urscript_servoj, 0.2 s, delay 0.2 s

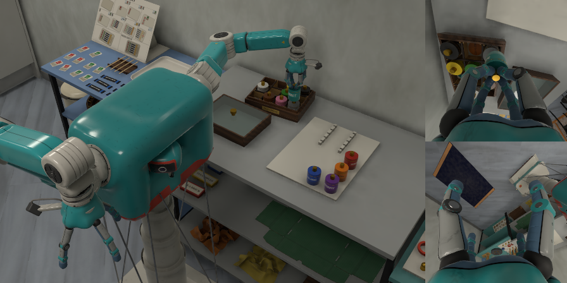R joints 9 146 3 85 -34 102 92, 309 -459 1306, 0 0 -100, 0 100 0, 126, tips 0 -73 123, 72 0 123, 0 72 123, -72 0 123. L joints -48 68 57 96 -98 100 -57, 133 710 965, 1 0 -100, 85 -53 1, 10, tips 0 12 123, 12 0 123, 0 -12 123, -12 0 123. Torso joints 454. Base. Camera 916 -810 2109, -48 59 -65, 80 60 -3
servoj([0.1493, 2.5562, 0.0468, 1.4892, -0.5864, 1.7873, 1.6091]) # right
rq_move(0) # right
set_thumb([0.000, -0.073, 0.123]) # right
set_index([0.072, 0.000, 0.123]) # right
set_middle([0.000, 0.072, 0.123]) # right
set_ring([-0.072, 0.000, 0.123]) # right
servoj([-0.8415, 1.1796, 0.9972, 1.6718, -1.7177, 1.7442, -0.9885]) # left
rq_move(235) # left
set_thumb([0.000, 0.012, 0.123]) # left
set_index([0.012, 0.000, 0.123]) # left
set_middle([0.000, -0.012, 0.123]) # left
set_ring([-0.012, 0.000, 0.123]) # left
set_torso([0.454])
set_base([0.000, 0.000, 0.0000])

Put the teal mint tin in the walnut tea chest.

servoj([0.1501, 2.5560, 0.0465, 1.4891, -0.5866, 1.7874, 1.6090]) # right
servoj([-0.8872, 1.1404, 1.0885, 1.3935, -1.7837, 1.7389, -1.3302]) # left
rq_move(255) # left
set_thumb([0.000, -0.003, 0.115]) # left
set_index([-0.006, 0.000, 0.111]) # left
set_middle([0.000, 0.008, 0.111]) # left
set_ring([0.009, 0.000, 0.110]) # left
set_base([0.000, 0.000, -0.0001])
